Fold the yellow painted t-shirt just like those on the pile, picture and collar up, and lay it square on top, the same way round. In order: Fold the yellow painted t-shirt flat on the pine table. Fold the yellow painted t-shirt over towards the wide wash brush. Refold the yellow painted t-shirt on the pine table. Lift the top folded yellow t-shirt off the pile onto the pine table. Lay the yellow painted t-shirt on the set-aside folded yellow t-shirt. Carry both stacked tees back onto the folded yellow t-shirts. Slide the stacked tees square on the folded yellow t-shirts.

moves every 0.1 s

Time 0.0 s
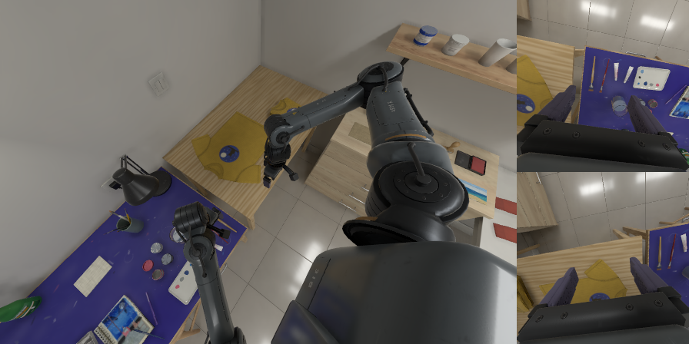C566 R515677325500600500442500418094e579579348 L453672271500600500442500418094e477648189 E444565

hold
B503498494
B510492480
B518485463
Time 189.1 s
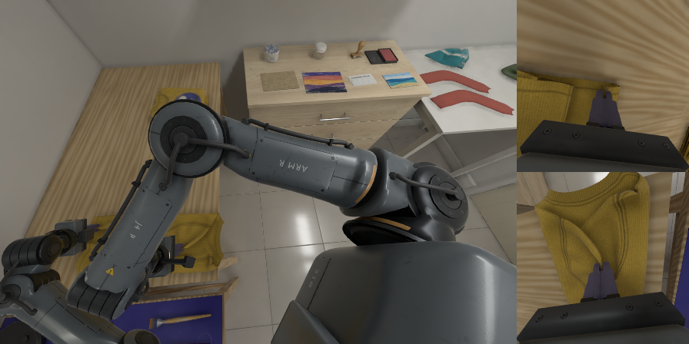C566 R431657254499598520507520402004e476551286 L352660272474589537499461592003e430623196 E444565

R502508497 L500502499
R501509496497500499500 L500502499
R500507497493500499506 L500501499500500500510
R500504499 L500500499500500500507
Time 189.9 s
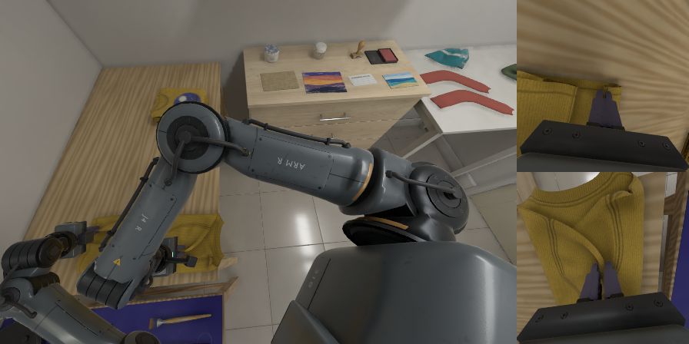C566 R432661251500599513507513401017e476555288 L352661270474589536499462592006e430624195 E444565

R500500498 L500500499
R500500499
R500500499 L500500499
R500500496495500500500 L501500497
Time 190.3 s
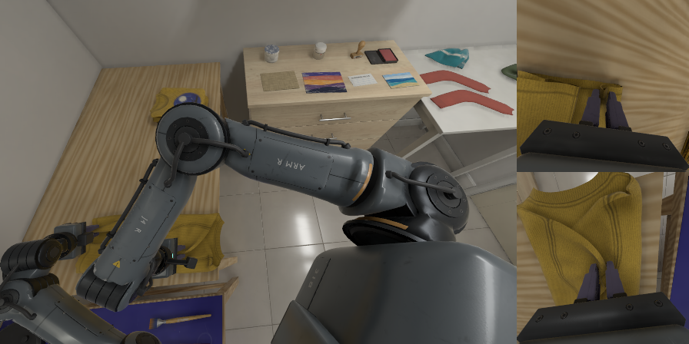C566 R432661251500599513507513401016e476555288 L352661269474589537499462592016e431624195 E444565

R501500492491500499500 L501500494
R502501492491500499500 L501500493
R501501490493500500500 L501500492
R500499490496500500500 L500499492
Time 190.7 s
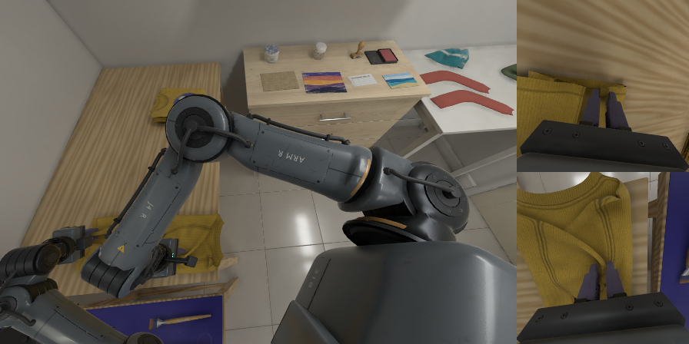C566 R432661247500600501507501400017e477557293 L352661266474589537499461592016e432626194 E444565

R500497491 L500497493
R501493492 L500492494
R501488495 L501488494
R501481501 L501484493496499501500
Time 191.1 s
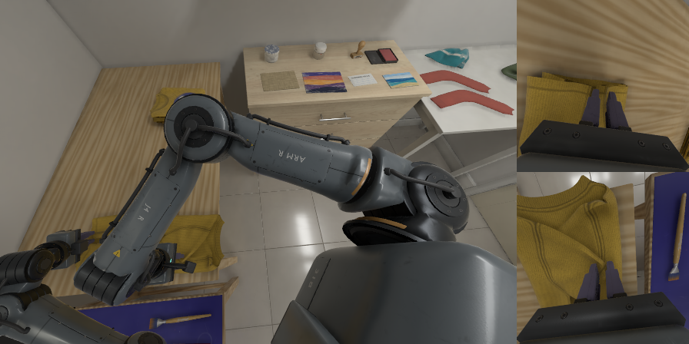C566 R433658244500600500507500400016e477555293 L352657263474589537499461592016e432626195 E444565

R501476507 L501482494491499501500
R502473516e509479514 L500479496489499501500
R503471526e513477521 L500478496489498500500
R506474535e516481527 L500479497490498500500
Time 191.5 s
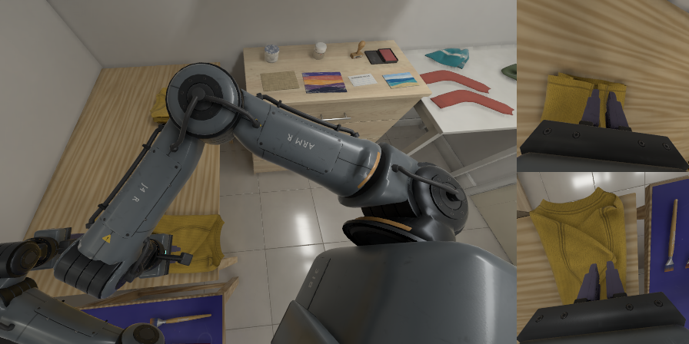C566 R433648249500600500507500400016e481547299 L352650261471593525498473596016e431622200 E444565

R507480540e519484530 L500483498491498500500
R507486539e518488527 L500487499493499500500
R506492533e516491522 L500492499495500499500
R504497519e509496512 L500496499497500499500
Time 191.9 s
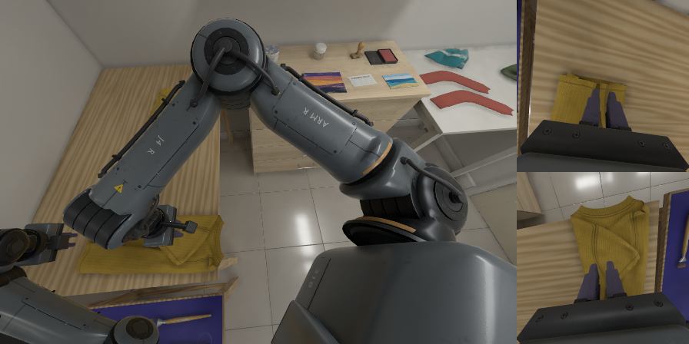C566 R437640267500600500507500400016e489542311 L352643260471595512496486599016e429617204 E444565

hold
R500500499
hold
R500500500500500500540
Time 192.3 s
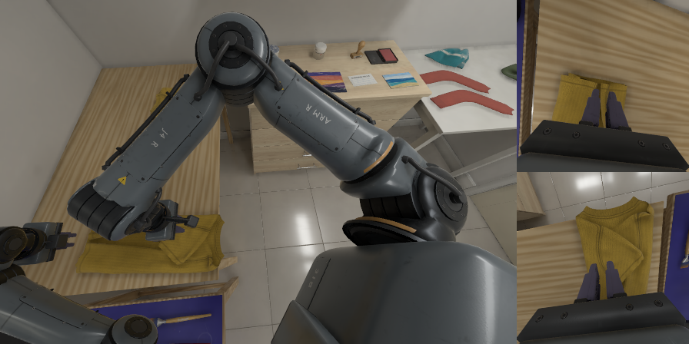C566 R437639268500600500507500400016e490541312 L352642260472595511495487599016e429617205 E444565

R503503498500501500540
R506506495500501500540
R507508493500501500540
R508509492500501500540
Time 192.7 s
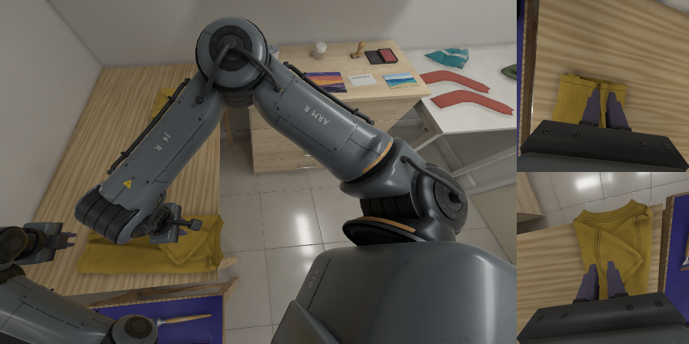C566 R439641267500600500506500400026e490543312 L352642260472595511495487599016e429617205 E444565

R509510492500501500540
R509510492500502500540
R509511492500502500535
R509512492
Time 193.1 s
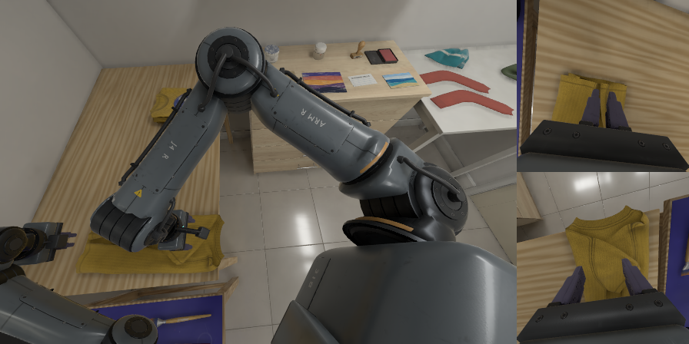C566 R443646263500600500503500400075e489546312 L352642260472595511495487599016e429617205 E444565

R508513493500501499500
R507513494
R507513495500501500500
R506513496
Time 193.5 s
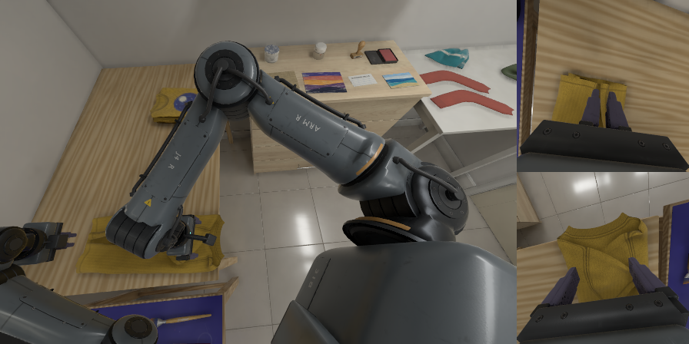C566 R446651260501600500502500400090e487550312 L352642260472595511495487599016e429617205 E444565

R505513496
R504513497e498505499
R503512497
R503511498
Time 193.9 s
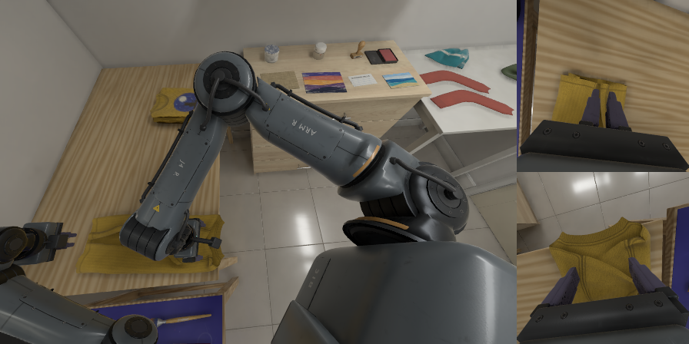C566 R448658258501600500502500400090e486553311 L352642260472595511495487599016e429617205 E444565

R503510499
R502509499
R501505499
hold
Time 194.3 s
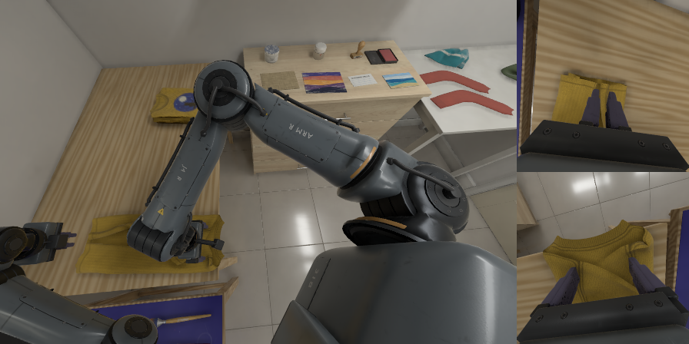C566 R449661258501600500502500400090e485556311 L352642260472595511495487599016e429617205 E444565

R500500500
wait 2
R500501500
hold
R500502500
R500502500
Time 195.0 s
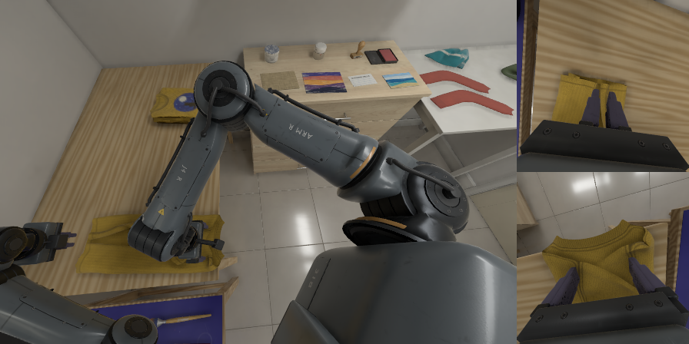C566 R449662258501600500502500400090e485556311 L352642260472595511495487599016e429617205 E444565

R500502500
R500502500
R500502500
hold
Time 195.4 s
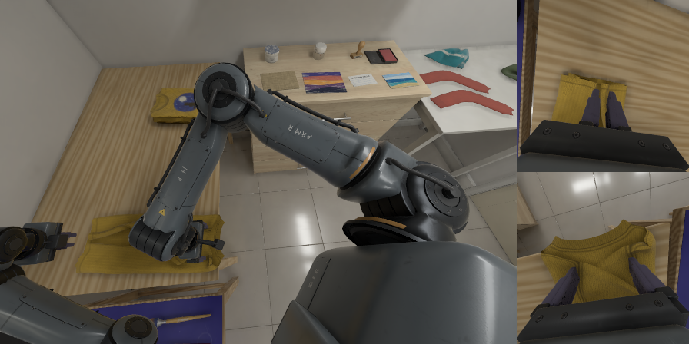C566 R449663258501600500502500400090e485557310 L352642260472595511495487599016e429617205 E444565

R500501500
R500502500
R502502500
R504502500
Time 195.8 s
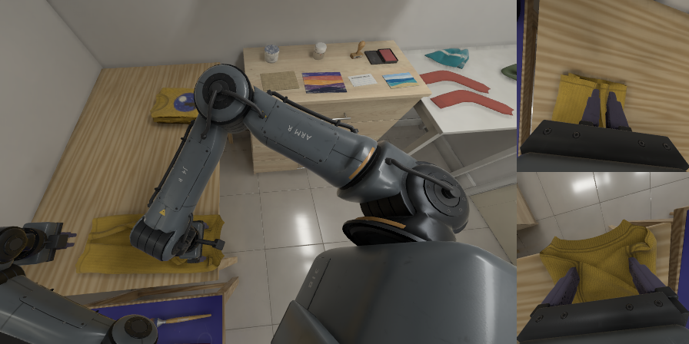C566 R449663258501600500502500400090e485557311 L352642260472595511495487599016e429617205 E444565

R504502500
R505502500
R505502500
R506502500
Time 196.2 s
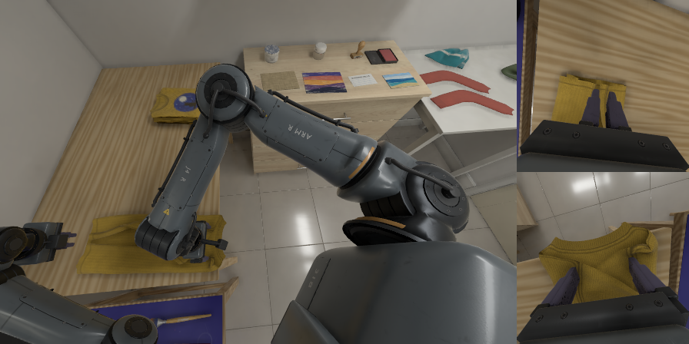C566 R451664258500600500502500400090e486558311 L352642260472595511495487599016e429617205 E444565

R507502500
R507502500
R507502500
R508502500
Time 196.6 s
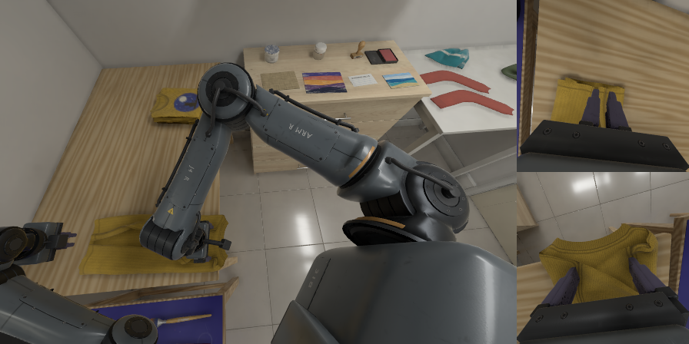C566 R454664258500600500502500400090e486558312 L352642260472595512496487599016e429617204 E444565

R508502500
R507502500
R507502500
R506502500
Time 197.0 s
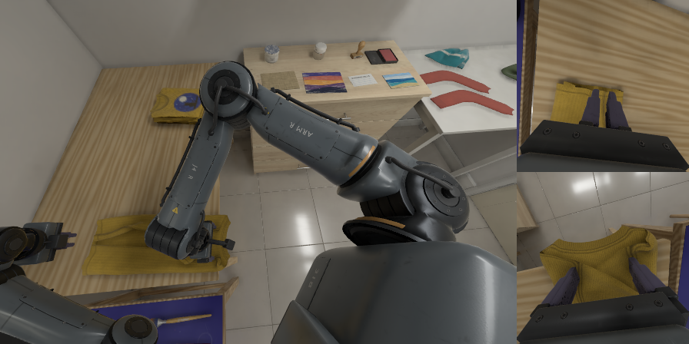C566 R456664258500600500502500400090e487558313 L352642260472595511495487599016e429617204 E444565

R506502500
R506502500
hold
hold
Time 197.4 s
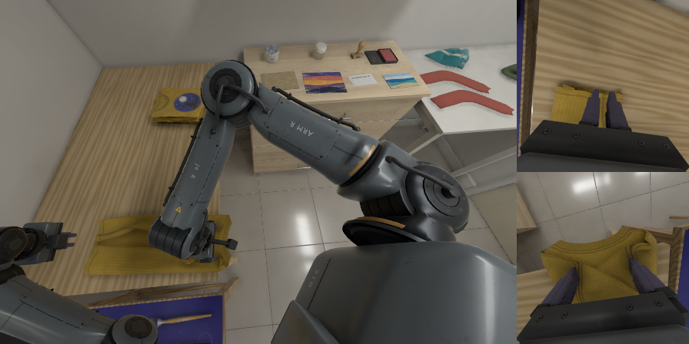C566 R458664258500600500502500400090e487558314 L352642260472595511495487599016e429617204 E444565

hold
hold
R502500500 L502501499500497499520
R502498500 L502501498501495499500
R502496500 L502500497502494498500
